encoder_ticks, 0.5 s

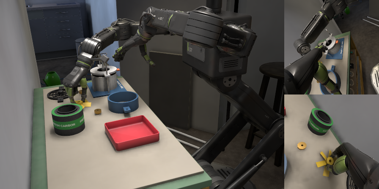R joints 89 16 -92 72 71 -54 33, 614 8 32, 0 0 -100, 86 50 0, 13, tips 17 27 125, 15 64 125, 7 45 63, -10 44 55, -22 42 50. L joints 111 38 -93 126 87 -57 39, 367 11 151, 0 -2 -100, -57 82 -1, 96, tips 15 36 106, 21 -130 107, 4 -130 108, -13 -131 104, -31 -124 85. Torso joints 333. Base. Camera 672 1103 486, -26 -89 -38, -95 30 -4
3058,2233,997,2871,2851,1429,2418,13,17,27,125,15,64,125,7,45,63,-10,44,55,-22,42,50,3314,2481,992,3480,3039,1396,2494,96,15,36,106,21,-130,107,4,-130,108,-13,-131,104,-31,-124,85,333,0,0,2048

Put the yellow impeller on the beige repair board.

3055,2234,995,2871,2850,1431,2418,23,16,19,125,15,72,125,7,45,63,-10,43,56,-22,41,51,3315,2481,992,3480,3040,1396,2494,96,15,36,106,21,-130,107,4,-130,108,-13,-131,105,-31,-125,83,333,0,0,2048
